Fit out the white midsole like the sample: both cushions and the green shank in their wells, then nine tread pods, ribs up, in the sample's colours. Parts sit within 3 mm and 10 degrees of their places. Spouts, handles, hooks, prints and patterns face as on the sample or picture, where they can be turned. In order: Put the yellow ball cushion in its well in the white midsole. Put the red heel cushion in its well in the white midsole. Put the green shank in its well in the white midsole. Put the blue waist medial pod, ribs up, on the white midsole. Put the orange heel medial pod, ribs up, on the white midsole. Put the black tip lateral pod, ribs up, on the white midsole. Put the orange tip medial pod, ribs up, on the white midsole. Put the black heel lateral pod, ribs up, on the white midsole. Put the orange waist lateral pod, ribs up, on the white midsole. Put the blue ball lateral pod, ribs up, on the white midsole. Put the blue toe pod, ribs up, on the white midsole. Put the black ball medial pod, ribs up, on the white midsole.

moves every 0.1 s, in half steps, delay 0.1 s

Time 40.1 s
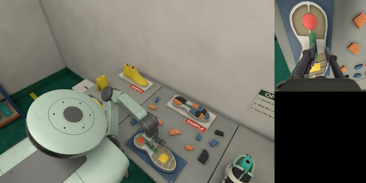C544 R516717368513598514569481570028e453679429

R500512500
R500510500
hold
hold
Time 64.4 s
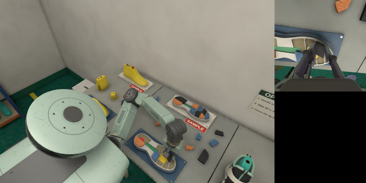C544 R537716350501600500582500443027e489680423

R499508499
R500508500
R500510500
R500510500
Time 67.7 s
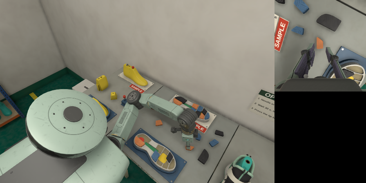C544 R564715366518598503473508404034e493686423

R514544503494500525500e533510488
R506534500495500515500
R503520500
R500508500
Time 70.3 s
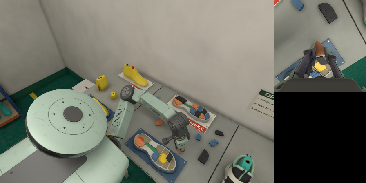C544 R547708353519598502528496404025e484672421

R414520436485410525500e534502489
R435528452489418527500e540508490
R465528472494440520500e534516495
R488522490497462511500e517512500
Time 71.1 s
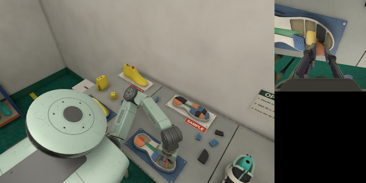C544 R530714340501600500586499449025e489672419

hold
R500504500
R500508500
R500510500
R499510499
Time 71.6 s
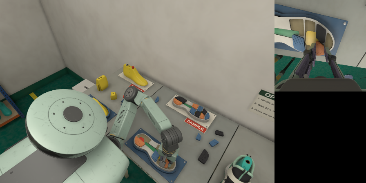C544 R530715340501600500586499449025e489672419

R499510499
R500510500
R500508500
R500508500
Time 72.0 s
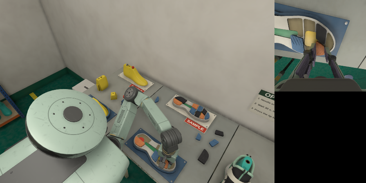C544 R530718340501600500586499449025e490673420

R500510500
R500512500
hold
hold
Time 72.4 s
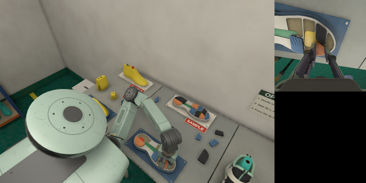C544 R530718340501600500586499449025e490674420

hold
R500506500500500500510
R500506500500500500508
hold
hold
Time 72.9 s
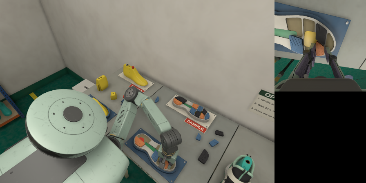C544 R530719340501600500586499449030e490674420

R501492501
R501472501
R524454508500502489500
R563450517501506475500
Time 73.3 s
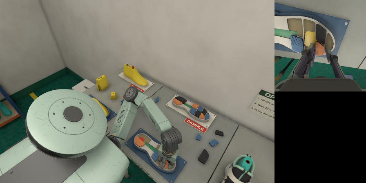C544 R530716340501600500586499449033e490673419

R596460525502508465522
R611480530504510463500
R618494531505512470500
R619502533506514483500
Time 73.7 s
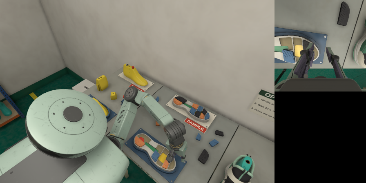C544 R548708345523597500581481444041e490674420

R618508531507514490500
R607514528506512494500
R580514520506510494500
R551514513504506493500
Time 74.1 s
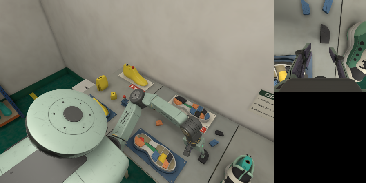C544 R574710351530595501573478435055e500678416

R524510505503504492500
hold
hold
hold
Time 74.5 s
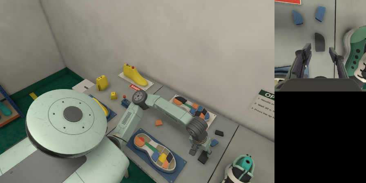C544 R579711352534594502570477432055e501679416

R508506500497498511496
R518516502498498524500
R525532503498498532500
R527542502498498535500
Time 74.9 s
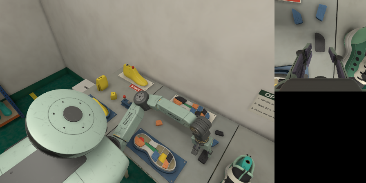C544 R580713353526597502572482433051e504679414

R521546502498498532500
R513544502498500527500
R506532500498500516500
R503520500
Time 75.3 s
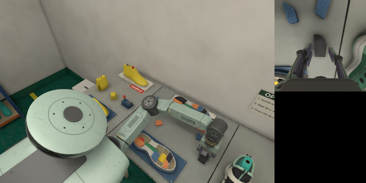C544 R585722353502600500575499434051e515682408

R500508500
hold
hold
R500500500500500500484
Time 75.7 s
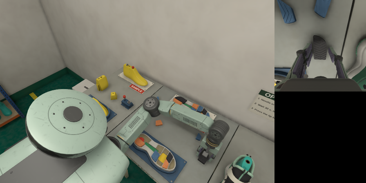C544 R585725353500600500575500434051e516684407

hold
hold
hold
hold
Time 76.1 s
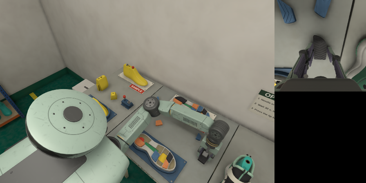C544 R585725353500600500575500434041e516684407

hold
hold
R500500500500500500490
hold
hold
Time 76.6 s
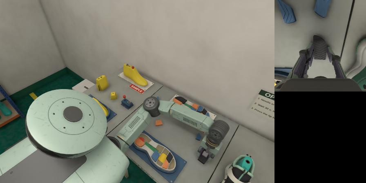C544 R585725353500600500575500434040e516684407

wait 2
R500478500501500499500
R493454501502496496500
R464434509500484486500
R429428521499470473500
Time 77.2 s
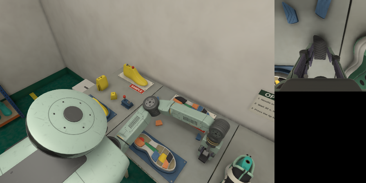C544 R585720353501600500576499435040e515681407

R397442532498456466500
R379466535497446465500
R373488538494442473500
R373496538490442484500
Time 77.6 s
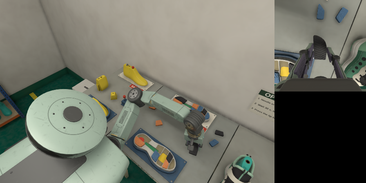C544 R565709359524597503589479460040e490674420

R376500538489442494500
R376500538487442501500
R377500540487442510500
R380502540487442515500
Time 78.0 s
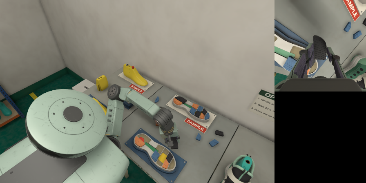C544 R538708368530595508595469503040e461674427

R380506540484440524500
R389508537481442526500
R402516533480442528500
R426524527482448525500
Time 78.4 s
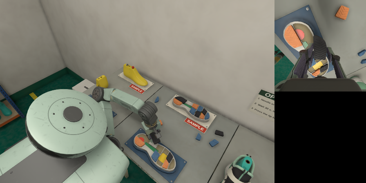C544 R511709377511599506586487550040e433677425

R457526516487460518500
R484520507494476508500
R497510503500488503500
R500502500
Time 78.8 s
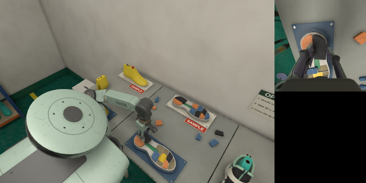C544 R503714380500600500571500570040e427677423

hold
hold
R500504500
R500508500
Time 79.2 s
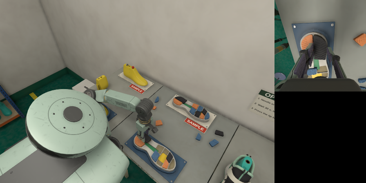C544 R503714380500600500571500571040e427677423

R500510500
R500510500
R500508500
R500506500500502500510
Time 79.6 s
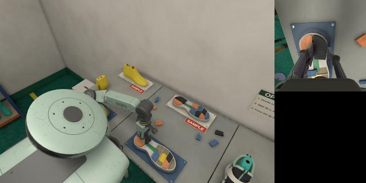C544 R503716380500600500571500571040e427678423

R500504500500502500508
hold
hold
R500500500
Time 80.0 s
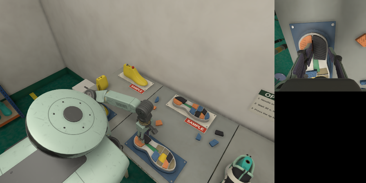C544 R503717380500600500571500570048e427678423

R500494500
R500486500500500500474
hold
hold
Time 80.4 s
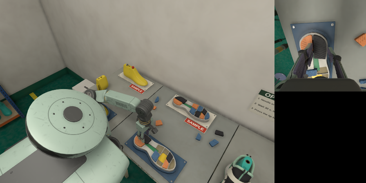C544 R503715380500600500571500570042e427678423

R500500500
hold
hold
hold
R500506500
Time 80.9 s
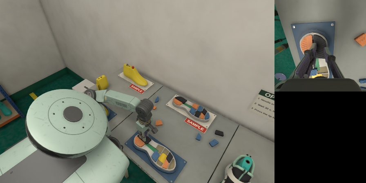C544 R503715380500600500571500570022e427678423

R500510500
R500512500
R500510500
R500512500
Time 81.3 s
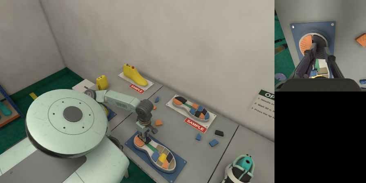C544 R503716380500600500571500570022e427678423

R500514500
hold
hold
R500516500
R500520500
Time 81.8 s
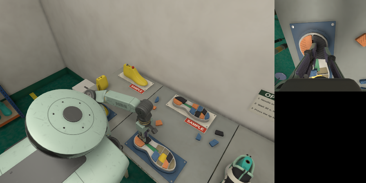C544 R503716380501600499571500570022e427679423

R500522500
hold
R500522500
hold
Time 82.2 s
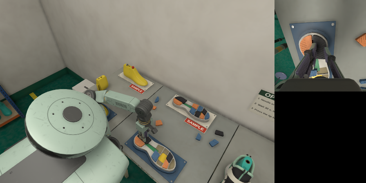C544 R503717380501600499571500570022e427680424

hold
R500518500
hold
R500510500
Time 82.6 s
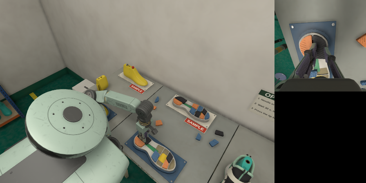C544 R503718380500600500571500570022e427679423

R501492501501498499500
R505470509506492494500
R523452536513474482500
R544450563518452472529
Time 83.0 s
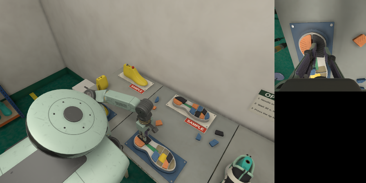C544 R504713381503600502568496574022e427678423

R557470583513432471500
R564492591508418470500e492482486
R563508589501414475500e511498503
R553516573495424480500e526518522
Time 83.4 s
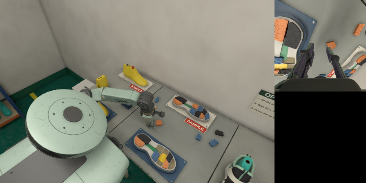C544 R517708399518597516520480596042e423672418

R536516549496444484500e515520519
R519512526500468486500
R508506512502486490500
R503502503502496496500
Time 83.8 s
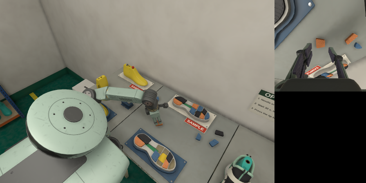C544 R523711408522595521483483597051e426675421

hold
hold
R504508504491500508495
R510518510485500517500
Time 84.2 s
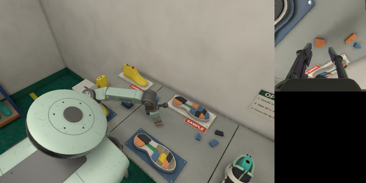C544 R524711408522595521483483597051e426675421

R515532516481500521500
R515542516478500524500
R515548513480500522500
R510546507484500518500
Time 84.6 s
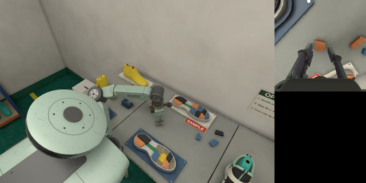C544 R527719411506600506484495599046e434675424

R504534504490500510500
R501520501
R500508500
hold
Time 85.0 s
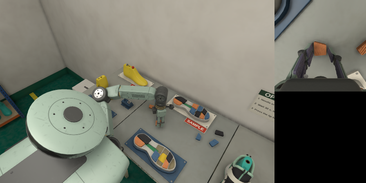C544 R528725412500600500484500599046e440678427

hold
R500500500500500500485
hold
hold
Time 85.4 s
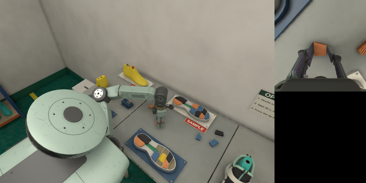C544 R528725412500600500484500599043e439678427

hold
hold
hold
hold
R500500500500500500490
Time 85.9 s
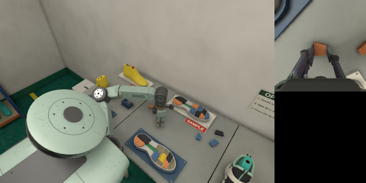C544 R528725412500600500484500599036e439678427

hold
hold
hold
hold
R500480500
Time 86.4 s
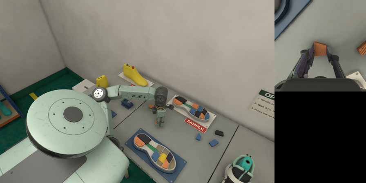C544 R528725412500600500484500599036e439678427

R499458496501496499500
R496436473509488489500
R493426446515478481500e476472481
R489440416516468474500e476486487
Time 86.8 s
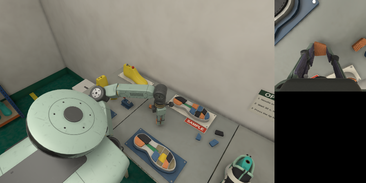C544 R527715408506600505478497598036e438674424

R490466396511460471500e487502498
R490486388498456477500e506496500
R491496387486458488500e535492505
R493504391479458507500e568486507
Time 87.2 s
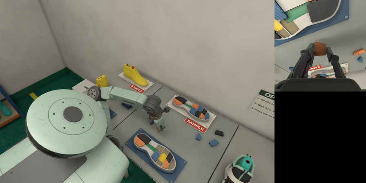C544 R525708386521597513450499587036e436672422

R495512394474456519500e597492512
R499520412477458525500e603500512
R500528434484462524500e590508511
R499526462490472515500e552508505
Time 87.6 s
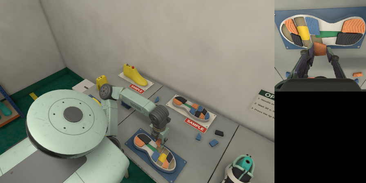C544 R524711366506600503426502567036e453669424

R500520486496482507500e517504503
hold
R500502500499498501500
hold
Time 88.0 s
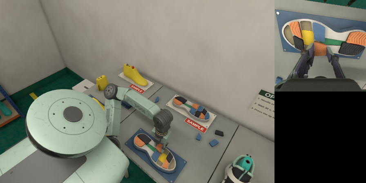C544 R523714363500600500419500558036e460670425

R500500500500500500500
R501502501
R501504501
R501508501
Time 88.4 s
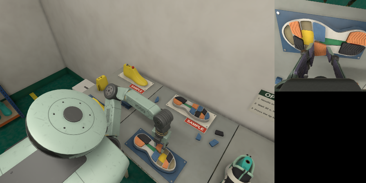C544 R524715363500600500418500558036e460670425

R500510500
R500510500
R500510500
R500508500
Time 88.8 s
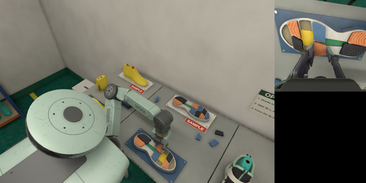C544 R524717363500600500418500558036e460671425

R500510500
R500512500
R500514500
R500514500
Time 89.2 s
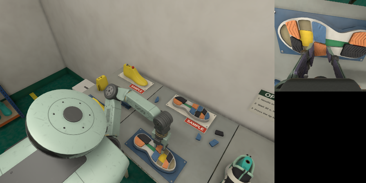C544 R524718363500600500419500558036e460671425

R500514500
hold
hold
hold
R500512500500500500510
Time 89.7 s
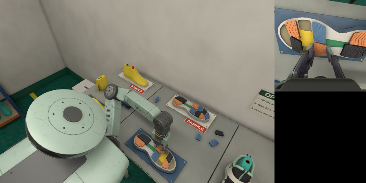C544 R524719363500600500418500558036e460671425

R500512500500500500508
hold
hold
R501496501
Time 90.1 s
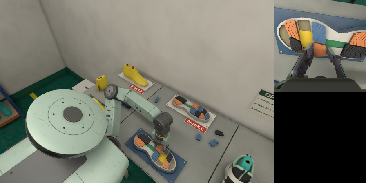C544 R524719363500600500419500558043e460671425

R503476500500500497497
R525458503502502490500e509494497
R562448507506508478500e541514505
R594458512509512469500e554520507
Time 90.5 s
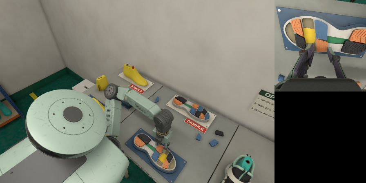C544 R530712363508600502420505560042e463672425

R611474515511516465500e549514503
R617488516512520469500e548508498
R618496517512520478500
R621500517509520486500
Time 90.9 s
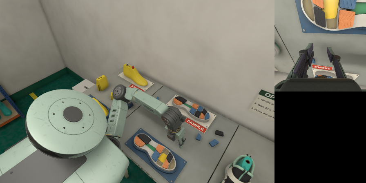C544 R551708366527596506430515570042e472674425

R623502518507520490500e580522488
R624504520507520496500e597540485
R623506518507520499500e593532475
R616510517507518499500e579516469
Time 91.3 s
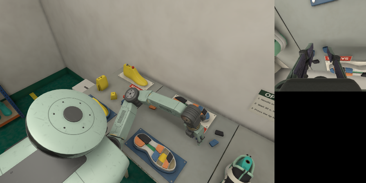C544 R577708370532595506442514580042e490678422

R604512514507518499500
R580514512507516496500
R551514507504512493500
R524508505504506493500
